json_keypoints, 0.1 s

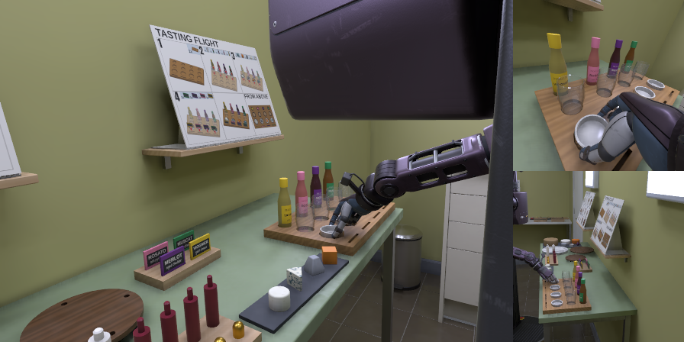R 476 -312 886, 29 44 -85, 83 -56 0, 35, tips 13 6 105, 13 69 105, 5 37 53, -8 34 48, -18 34 44. Base. Camera -114 217 1178, 87 -47 -18, -48 -87 -4
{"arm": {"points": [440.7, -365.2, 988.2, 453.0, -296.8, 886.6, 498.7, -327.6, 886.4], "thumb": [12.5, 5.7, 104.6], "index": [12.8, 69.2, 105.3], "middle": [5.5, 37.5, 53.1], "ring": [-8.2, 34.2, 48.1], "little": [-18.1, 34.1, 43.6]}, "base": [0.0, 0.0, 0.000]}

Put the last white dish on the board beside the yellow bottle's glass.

{"arm": {"points": [441.0, -365.2, 988.7, 459.7, -301.1, 887.1, 492.7, -323.3, 886.9], "thumb": [13.5, 15.7, 104.6], "index": [12.8, 60.2, 105.3], "ring": [-8.3, 34.3, 47.9], "little": [-17.8, 34.1, 43.6]}, "base": [0.0, 0.1, 0.000]}
